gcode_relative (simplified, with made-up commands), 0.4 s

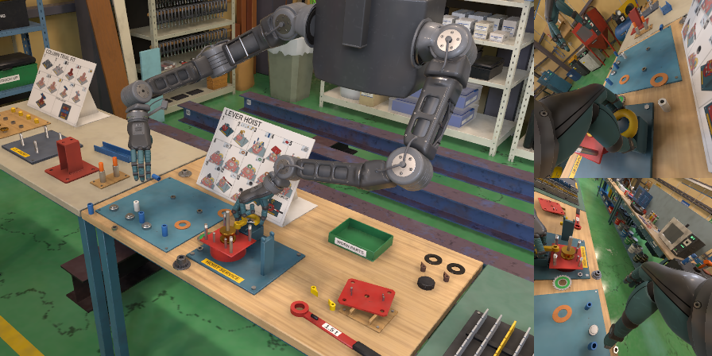R 481 -455 218, 0 1 -100, 68 73 0, 96, tips 15 -12 123, 21 106 124, 4 106 125, -13 107 122. L 316 -187 60, 7 -1 -100, -52 85 -5, 44, tips 16 -14 124, 24 -73 125, 6 -72 125, -10 -43 56. Base. Camera 1420 696 947, -71 -53 -46, -61 79 2

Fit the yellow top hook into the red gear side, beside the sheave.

T2 G91 G1 X0.0 Y0.0 Z0.0 A0.0 B0.0 C0.0 S74.1
T2 M100 (thumb) -0.9 18.0 0.4
T2 M100 (index) 0.2 -20.8 0.6
T2 M100 (middle) 0.0 -20.6 0.7
T2 M100 (ring) 0.0 1.1 4.0
